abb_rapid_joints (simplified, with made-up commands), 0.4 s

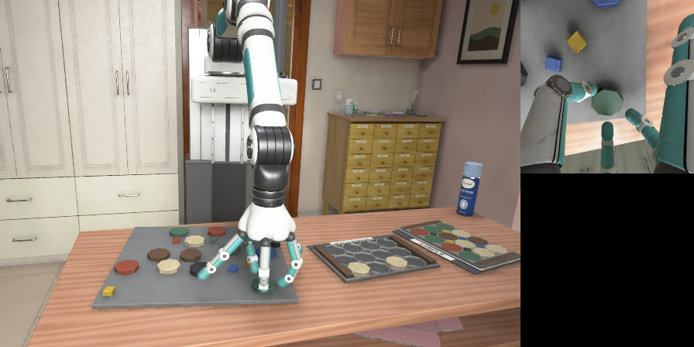R joints -5 72 68 0 40 -21, 696 52 35, 0 0 -100, 90 43 0, 54, tips 0 -35 146, 111 -36 130, 20 28 146, -20 28 146, -112 -37 130. Torso joints 861. Base. Camera 1347 -52 412, -96 13 -26, 13 99 4
MoveAbsJ [-4.7,71.9,68.4,-0.2,39.6,-20.7], v10, fine, tool0;
g_MoveTo 54.0;
Set_thumb [0.0,-35.3,146.2];
Set_index [111.5,-36.3,130.5];
Set_middle [20.3,28.3,146.4];
Set_ring [-20.3,28.3,146.3];
Set_little [-112.3,-37.0,129.5];
Set_torso [860.9];
Set_base [0.0,0.0,0.0];

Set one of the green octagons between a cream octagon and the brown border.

MoveAbsJ [-4.7,73.3,67.4,-0.2,39.1,-20.7], v30, fine, tool0;
g_MoveTo 54.2;
Set_thumb [0.0,-35.4,146.2];
Set_index [113.2,-36.8,128.7];
Set_middle [20.3,28.5,146.3];
Set_ring [-20.3,28.4,146.2];
Set_little [-112.3,-37.0,129.7];
